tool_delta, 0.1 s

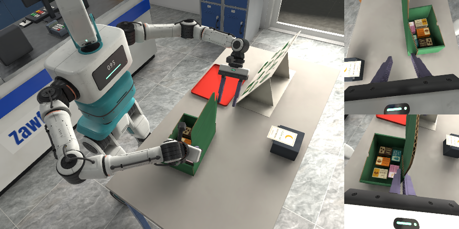R -10 857 547, 28 80 54, 89 0 -45, 7. L 155 856 790, -27 80 -54, -89 1 46, 60. Base. Camera 1818, -9 75 65, 99 12 0

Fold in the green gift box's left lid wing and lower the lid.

R500500500499500501493 L507522505500500500505 B500500500
